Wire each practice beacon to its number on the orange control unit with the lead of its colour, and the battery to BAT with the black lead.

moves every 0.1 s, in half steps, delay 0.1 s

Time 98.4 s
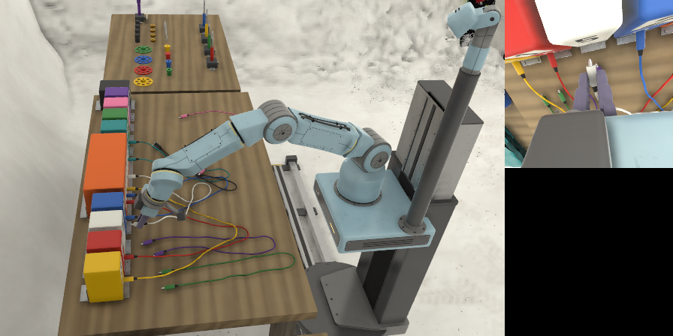C538 R438762508458591493484501599011e531686539

hold
hold
hold
R498514502
R496530501
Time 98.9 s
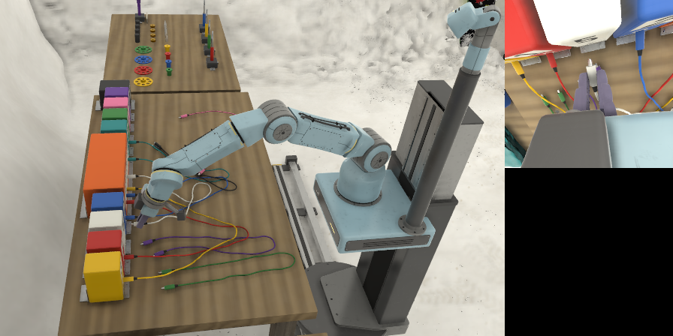C538 R438762508458591493484501599011e530686539

R494546501
R492554501502498500500
R486544500
R480528499
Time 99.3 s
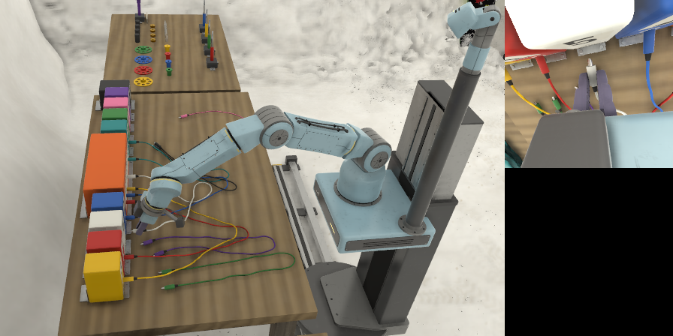C538 R436773508458591493483500599011e527694538

R478512498
R480504497
R482500497
R480498499
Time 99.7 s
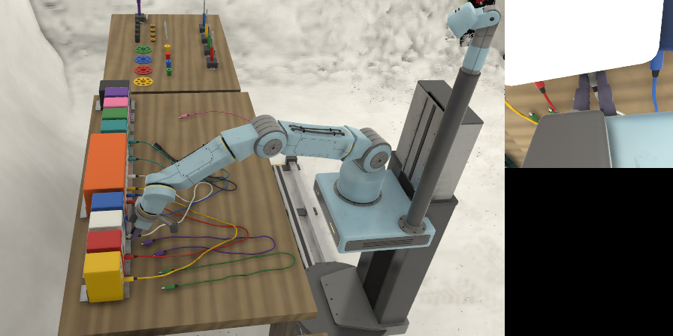C538 R432775508458591493483500599011e525700538

R478500498
R476500498
R480500499
R482500499
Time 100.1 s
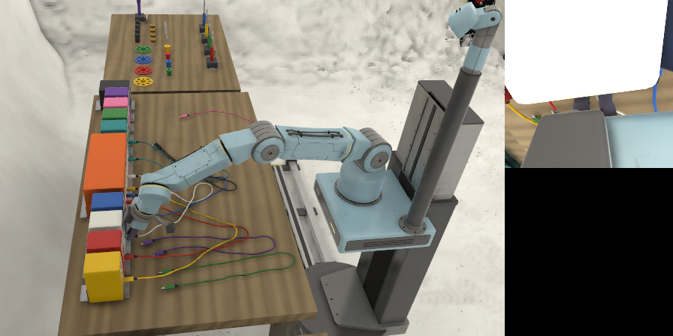C538 R430775507460591493484500599011e523704538

R490500500
R498500502
hold
hold
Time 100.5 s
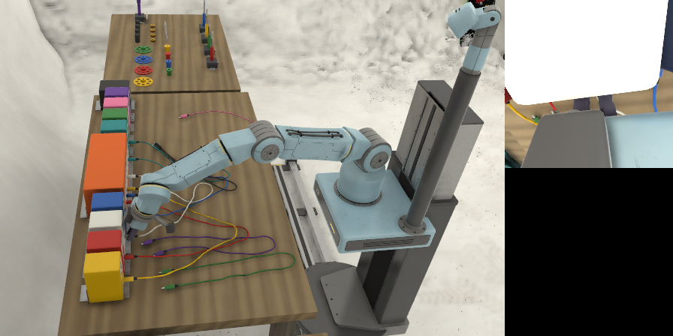C538 R430775507459591493483500599011e524702538

hold
R498498502500500502510
R498498502500500502507
hold
